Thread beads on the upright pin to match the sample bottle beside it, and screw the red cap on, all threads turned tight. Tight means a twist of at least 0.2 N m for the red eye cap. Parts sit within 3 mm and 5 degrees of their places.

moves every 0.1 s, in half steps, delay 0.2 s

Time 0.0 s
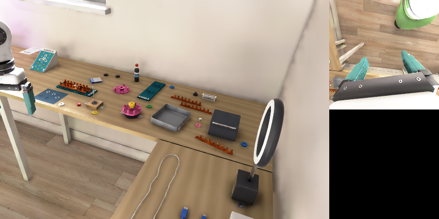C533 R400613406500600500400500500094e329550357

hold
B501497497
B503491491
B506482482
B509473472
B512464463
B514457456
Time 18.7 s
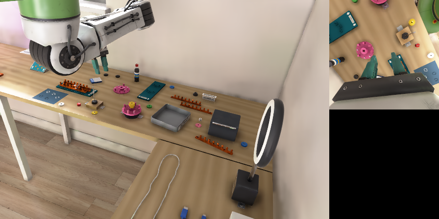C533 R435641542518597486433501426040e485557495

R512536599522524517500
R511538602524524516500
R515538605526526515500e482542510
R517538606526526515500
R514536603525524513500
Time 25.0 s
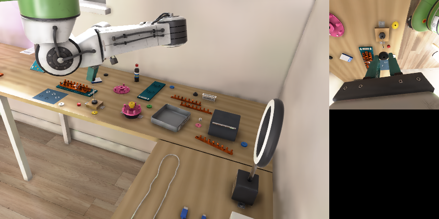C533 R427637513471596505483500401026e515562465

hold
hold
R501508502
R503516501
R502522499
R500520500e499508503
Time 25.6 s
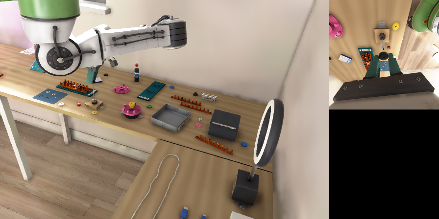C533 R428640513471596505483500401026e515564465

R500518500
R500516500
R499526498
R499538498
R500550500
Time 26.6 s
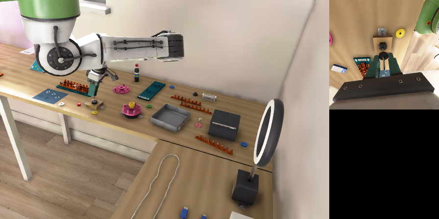C533 R428658512471596505483500401026e514577466

R500514500
hold
hold
hold
hold
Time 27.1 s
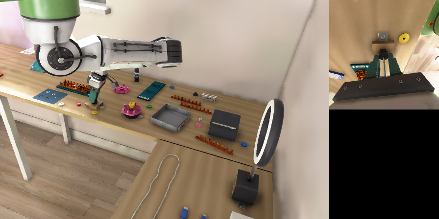C533 R428665513471596505483500401026e514581466

R499500498500500500513
hold
hold
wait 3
R500492500
R501478502
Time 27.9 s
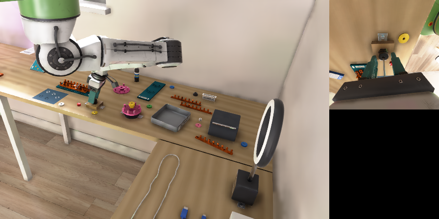C533 R428665512471596505483500401039e514581466

R501456502
R500428500
R502412499
R503410501e507428497
R509428505
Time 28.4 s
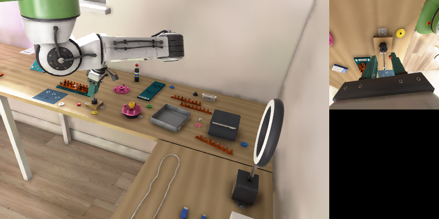C533 R428654512471596505483500401039e515575466

R516454511500504500500
R528482519499510503500
R543498529502516504500
R564510542502520504500
R583516551502526504500e517508464
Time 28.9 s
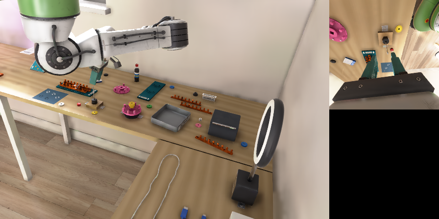C533 R432641516470595507478500402039e517563463

R593520560502530504500e516508467
R596520561502530504500e516516471
R596520561502530504500e510518478
R596522561503530503500e506522484
R597518563503530503500e504522489
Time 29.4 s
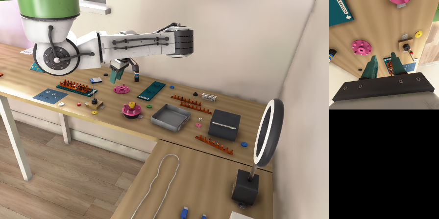C533 R455645530470594515455500411039e521566454

R599520562503530503500e501524493
R598520560503530503500e499522498
R596520561503528503500e495520509
R596522561503530503500e493524514
R597518563505530502500e490524517
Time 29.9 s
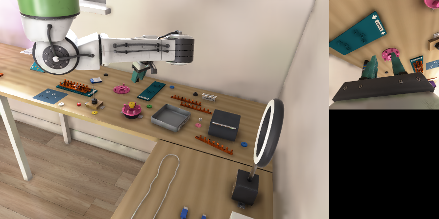C533 R480651546472593525433500426039e522572452

R597518563505530502500e486526523
R599520562505530502500e482526529
R598520560505530502500e477528538
R596518561504530500500e470526548
R585516555504526500500e467524551
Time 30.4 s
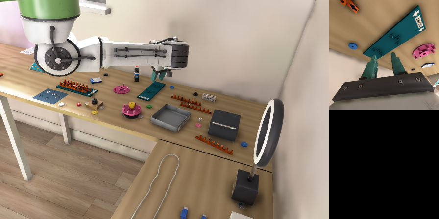C533 R506656563477591535416500447039e518579458

R567514545504520500500e468520547
R548510531503516501500
R528506520502510499500
R516508511502506499500
R509518507
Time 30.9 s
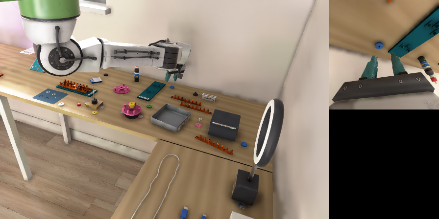C533 R525660574483589542407499464039e510585470

R504518505
hold
R500500500
hold
hold
R499506498
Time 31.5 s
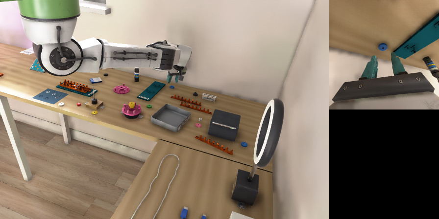C533 R526663575484589542406500465039e508588472

R499514498
R499526498
R497532499
R499530498
R500520500
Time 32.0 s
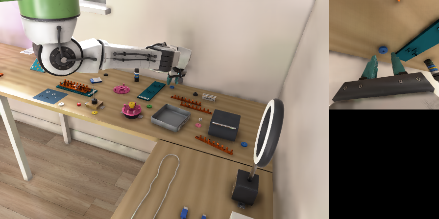C533 R526667575484589542406500465039e507590473

R500510500
hold
hold
R500500500500500500460
hold
hold
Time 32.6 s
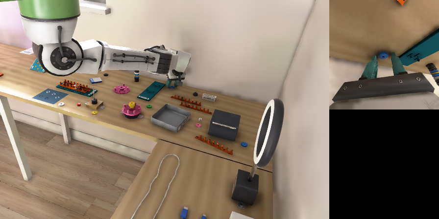C533 R526671575484589542406500465039e505593474

R500498500
hold
hold
R502496499
R500486500
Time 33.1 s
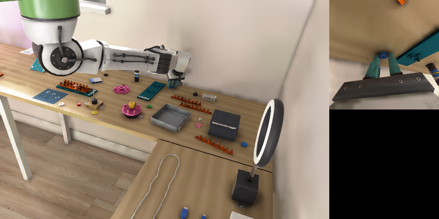C533 R526671575484589542406500465026e505593474

R499472498e515478494
R491458495
R484454489
R479466487500494500500
R478480485500488500500
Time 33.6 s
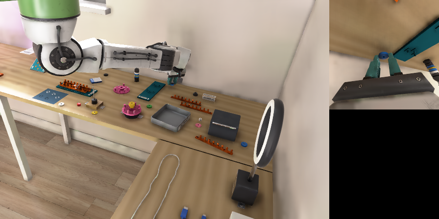C533 R525665575484589543406500465026e507589472

R465488478500484500500
R447484468500478500500e526484465
R426480455498472501500e529480457
R411474445498466501500e531476450
R401474438499462503500e528478453
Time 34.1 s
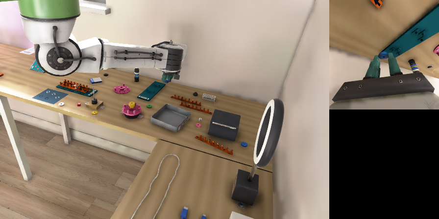C533 R513659567478589539413501450026e516583462

R400472439501462502500e523480457
R400474439500462500500e517482469
R400472439498462501500e513480475
R399472437499462503500e511480480
R401472436499462503500
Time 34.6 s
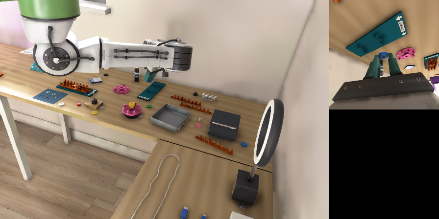C533 R490653553468589531432501427026e521579453

R401472438500462500500
R401472438500462500500e503482497
R401472436498462501500e500480504
R401472438498462501500e498482510
R401472438500462500500e493486518
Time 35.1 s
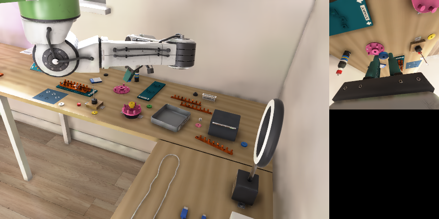C533 R464646536459589518461500408026e523574449

R403474437500462500500e493484520
R404474439499462503500e488488529
R409474441499466503500e486488532
R425478452500472500500
R445484463500478500500
